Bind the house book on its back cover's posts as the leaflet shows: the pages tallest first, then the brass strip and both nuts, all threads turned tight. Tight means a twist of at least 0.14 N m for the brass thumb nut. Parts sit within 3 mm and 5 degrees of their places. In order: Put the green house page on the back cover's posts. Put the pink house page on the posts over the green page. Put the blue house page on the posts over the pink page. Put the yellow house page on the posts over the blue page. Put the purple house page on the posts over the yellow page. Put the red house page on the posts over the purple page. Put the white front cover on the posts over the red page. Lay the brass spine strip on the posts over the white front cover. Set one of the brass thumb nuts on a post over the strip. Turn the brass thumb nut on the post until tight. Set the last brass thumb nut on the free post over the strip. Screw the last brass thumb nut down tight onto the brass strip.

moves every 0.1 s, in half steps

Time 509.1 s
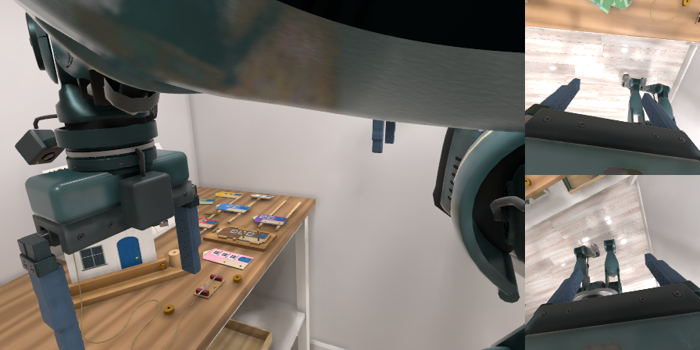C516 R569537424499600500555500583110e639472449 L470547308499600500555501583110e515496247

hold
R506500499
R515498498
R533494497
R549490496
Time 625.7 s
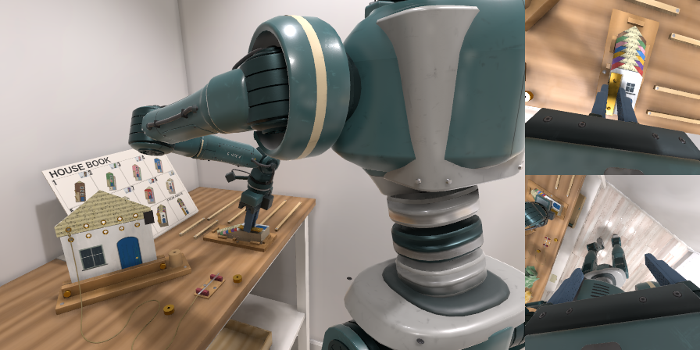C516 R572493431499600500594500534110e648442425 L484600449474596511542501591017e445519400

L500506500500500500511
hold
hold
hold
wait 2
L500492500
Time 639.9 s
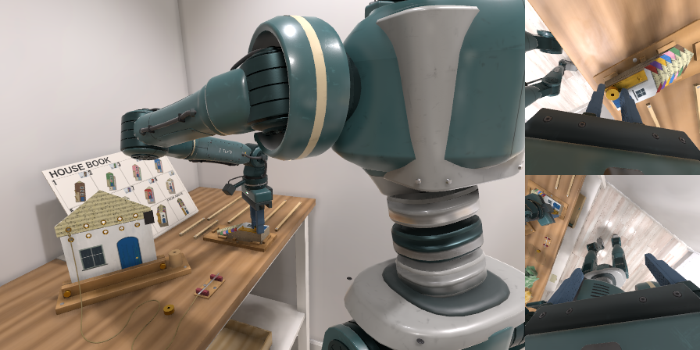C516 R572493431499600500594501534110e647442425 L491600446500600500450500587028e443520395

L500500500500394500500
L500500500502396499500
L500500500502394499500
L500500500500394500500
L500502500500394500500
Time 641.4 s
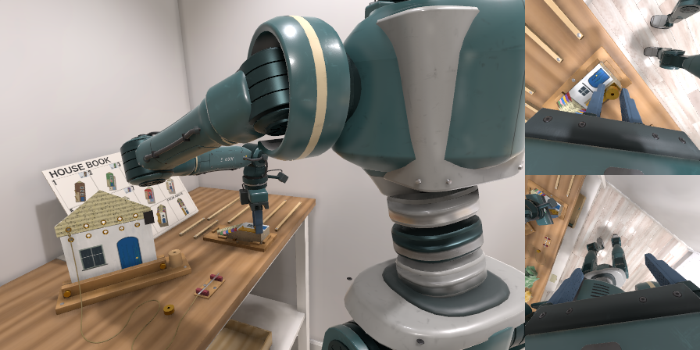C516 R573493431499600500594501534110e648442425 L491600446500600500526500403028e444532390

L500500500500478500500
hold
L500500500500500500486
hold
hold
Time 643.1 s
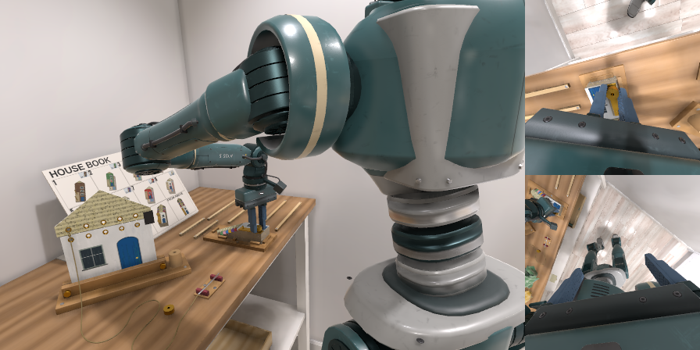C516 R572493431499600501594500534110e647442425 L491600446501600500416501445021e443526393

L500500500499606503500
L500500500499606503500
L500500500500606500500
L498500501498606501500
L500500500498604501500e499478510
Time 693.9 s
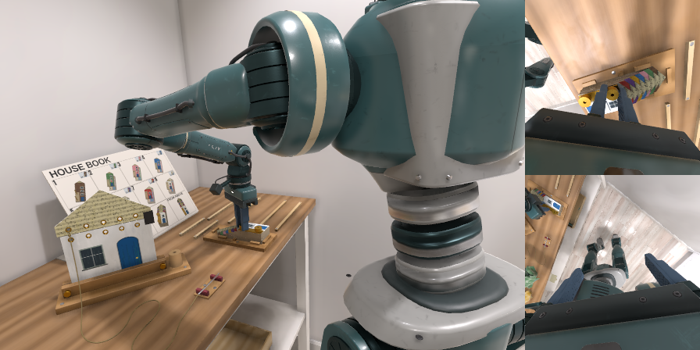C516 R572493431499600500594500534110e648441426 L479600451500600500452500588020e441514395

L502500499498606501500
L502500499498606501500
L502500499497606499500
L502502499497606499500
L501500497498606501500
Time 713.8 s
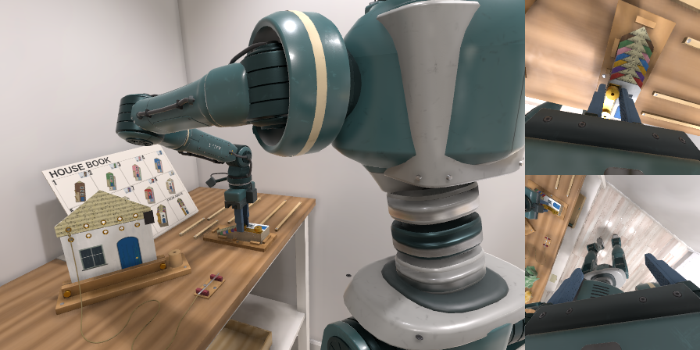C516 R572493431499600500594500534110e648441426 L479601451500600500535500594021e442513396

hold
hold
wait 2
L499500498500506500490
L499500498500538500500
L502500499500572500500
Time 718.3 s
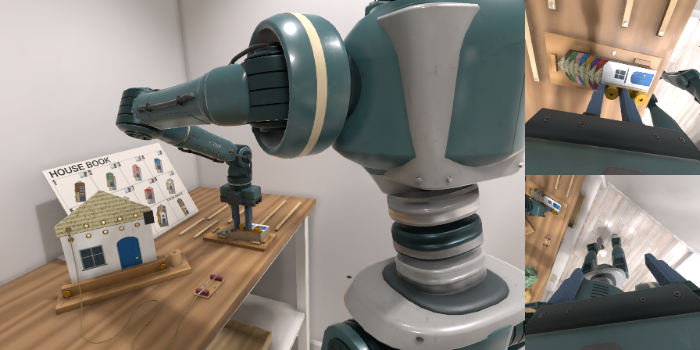C516 R573493431499600500594501534110e648441426 L479601451500600500590500456028e442510398

L498502501500456500500e501496502
L498502501500414500500
L499502503501396502500
L499502503503394501500
L499502503503392501500
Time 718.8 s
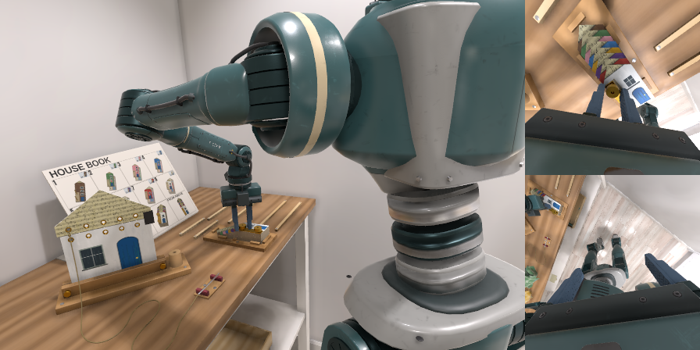C516 R573493431499600500594500534110e648441426 L479601451500600500594500534028e442511397

L498502504503392501500
L499502503501394502500
L499502503500394500500e499500498
L499502503502394499500
L499500503503402501500
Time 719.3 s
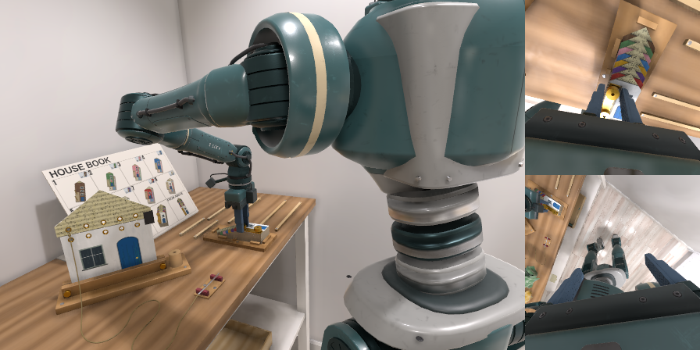C516 R572493431499600500594501534110e648441426 L479601451500600500525500597028e442512397

L500498500501438502500
L500498500500476500500
hold
L499502498
L499502498500500500486
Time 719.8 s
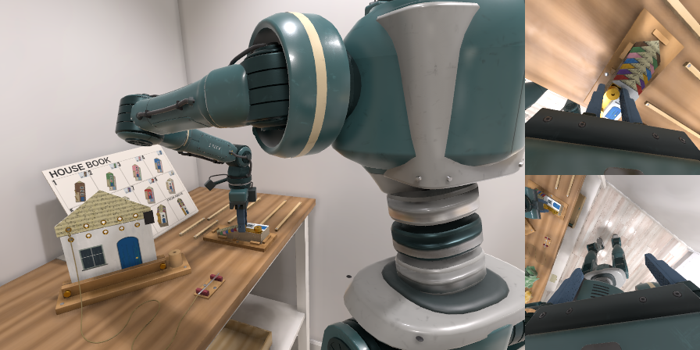C516 R572493431499600500594501534110e648441426 L479601451500600500506500600028e442513396

hold
L500500500
L502502499
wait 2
L502502499500534500490
L502502499500562500500
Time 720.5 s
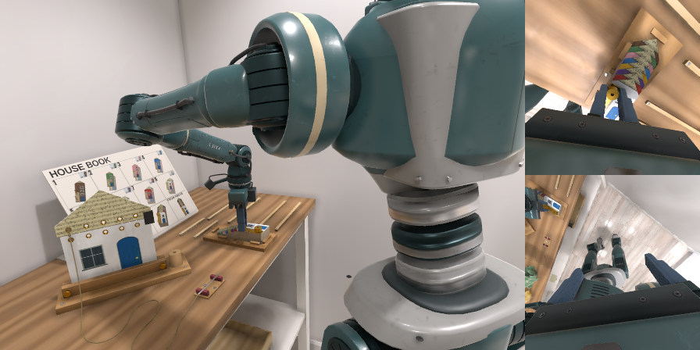C516 R572493431499600500594500534110e648441426 L479601451500600500515500599020e442513396

L502502499498546501500
L500502500498518501500
L500502500500504500500
hold
hold
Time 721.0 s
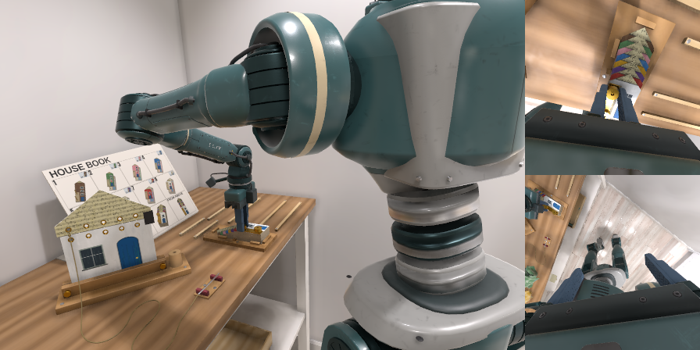C516 R573493431499600500594501534110e648441426 L479601451499600500535500594020e442512397

hold
L500500500499534498500
L500500500499562498500
L500502500500548500500
hold
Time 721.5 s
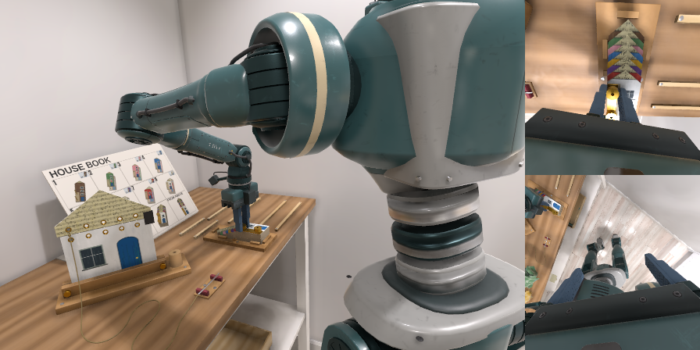C516 R572493431499600500594500534110e648441426 L479601451500600500558500581021e442512397

hold
hold
L502500499500500500513
hold
hold
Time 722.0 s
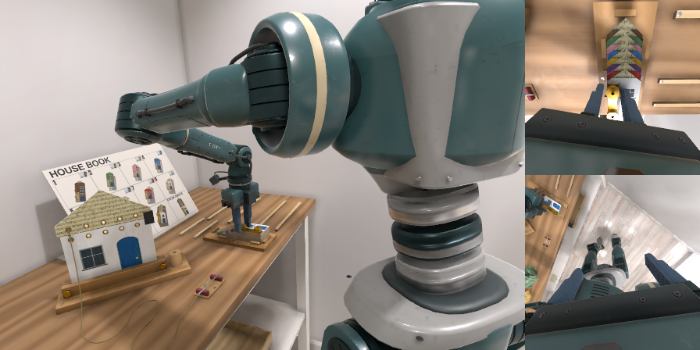C516 R572493431499600500594500534110e648441426 L480601451500600500561500579034e442512396

hold
L498492501
L498480501
L501462490500500500540
L507444473498500501540e483466480
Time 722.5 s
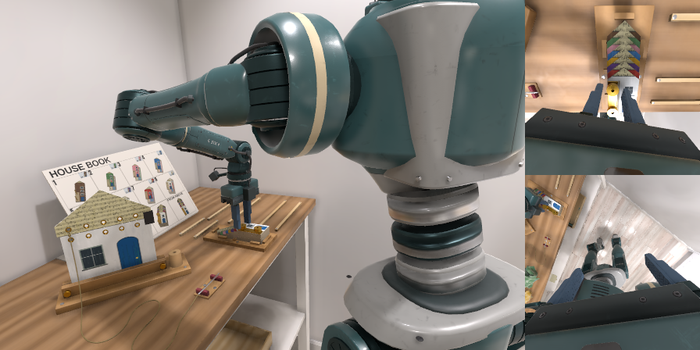C516 R572493431499600500594501534110e648441426 L479597451500600500561500579037e441510395

L513430452498500501540e476454468
L516424434500500500534
L517428427
L516432430
L514444442498500501500
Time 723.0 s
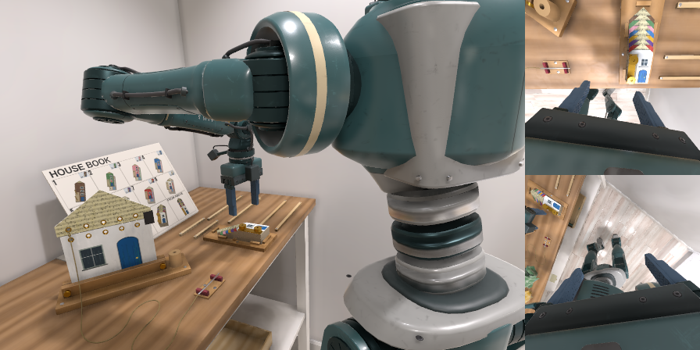C516 R572493431499600500594500534110e648441426 L484577435500600501561499579080e434500384

L510464462
L507480480
hold
L501498497
hold
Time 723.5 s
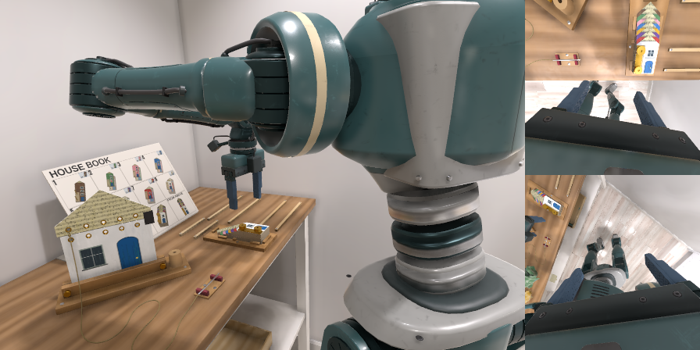C516 R572493431499600500594501534110e648441426 L486572429500600500561500579080e433498381

hold
hold
hold
hold
hold
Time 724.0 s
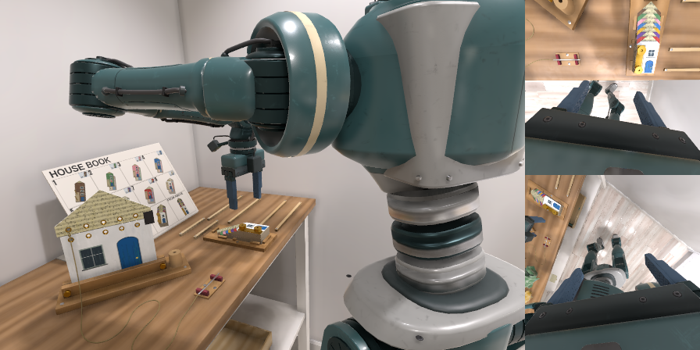C516 R572493431499600500594500534110e648441426 L486572429500600500561500579080e433498381

hold
hold
hold
hold
hold
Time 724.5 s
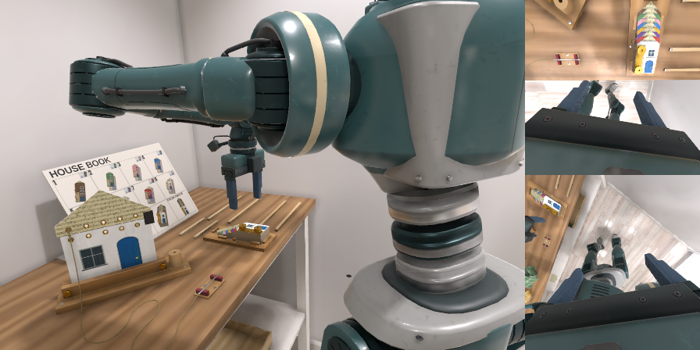C516 R572493431499600500594500534110e648441426 L486572429500600500561500579080e433498381

done
